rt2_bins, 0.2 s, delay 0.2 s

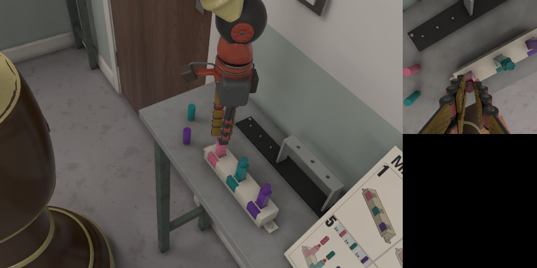R 482 -345 108, 0 -1 -100, -50 -86 1, 14. Base. Camera 92 -730 729, 43 50 -76, 81 -59 7

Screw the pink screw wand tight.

0 128 128 128 129 128 128 240 128 128 128
